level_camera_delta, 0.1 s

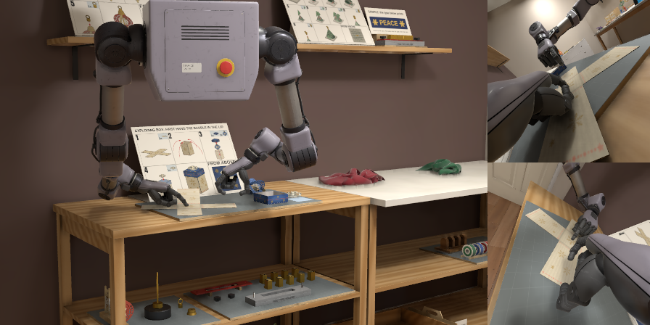R -41 398 2391, -7 100 1, -100 -7 -7, 29, tips 15 16 109, 24 77 110, 5 43 75, -11 40 66, -27 38 59. L -256 451 2376, 40 91 6, -90 41 -14, 0, tips 32 -78 94, 26 -110 121, 5 -40 64, -11 -38 59, -27 -36 55. Base. Camera 443, 0 12 99, 100 0 0

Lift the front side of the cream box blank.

R497532494499498499501t500500500i500500499m500500500r500500500l500500500 L499510497500500503500t500506506i499510503m500500500r500500500l500500500 B500500500
